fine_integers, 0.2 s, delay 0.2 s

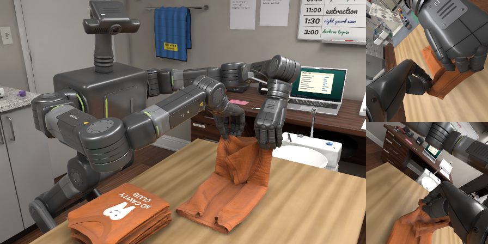R 438 115 150, 1 18 -98, 0 98 18, 0, tips 14 38 124, 21 53 127, 3 52 127, -13 47 122, -28 48 109. L 566 111 148, 0 18 -98, 0 98 18, 0, tips 15 -40 125, 21 -52 126, 5 -50 125, -13 -47 122, -28 -49 110. Base. Camera 882 -752 543, -54 77 -34, 82 57 -2
43842,11501,15018,43,31219,2862,0,1436,3793,12440,2121,5337,12652,290,5178,12657,-1280,4722,12181,-2800,4845,10908,56611,11118,14834,49,-31257,-2834,0,1531,-4015,12459,2109,-5193,12609,521,-5026,12506,-1276,-4680,12169,-2807,-4919,10953,0,0,0

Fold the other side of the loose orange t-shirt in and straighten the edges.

43907,7492,16028,36,31174,3205,0,1971,7439,10491,1914,3042,11568,497,3864,11951,-1280,4715,12182,-2792,4841,10908,56679,7125,15861,37,-31240,-3283,0,1986,-7686,10455,1861,-2878,11499,504,-4026,11981,-1276,-4674,12170,-2791,-4995,10949,-3,0,-3
